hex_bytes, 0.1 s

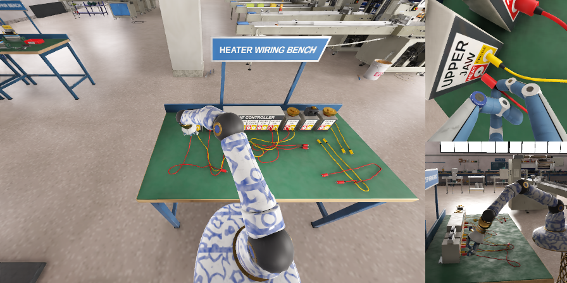R -137 665 669, 2 87 48, 1 48 -87, 17, tips 0 29 103, 8 5 144, -10 5 144. Base. Head 0 49. Camera 711, 0 75 66, 100 0 0

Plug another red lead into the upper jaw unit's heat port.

7FD7EC80B800800800FD2800800800800800800800800800800800800800800
